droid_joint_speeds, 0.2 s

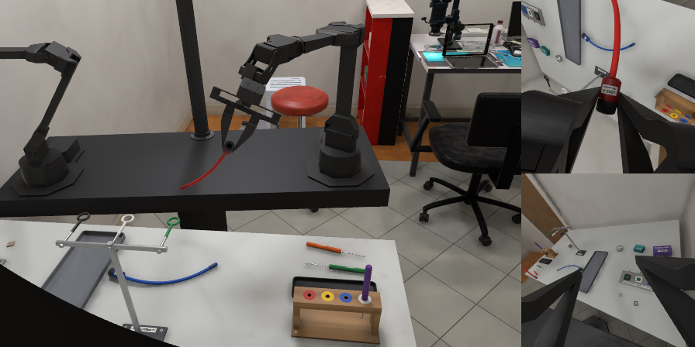R joints -82 -37 123 65 108 92, 249 -551 370, 81 40 -42, 40 -91 -10, 66. L joints 38 -3 87 7 63 34, 406 173 325, 36 -42 -83, 12 91 -41, 21. Camera 1178 268 748, -84 -4 -54, -1 100 -5

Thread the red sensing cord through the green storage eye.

[0.00, 0.00, 0.00, 0.00, 0.00, 0.00, 0.00, 0.11, 0.00, -0.46, -0.25, 0.11, -0.44, 0.75]
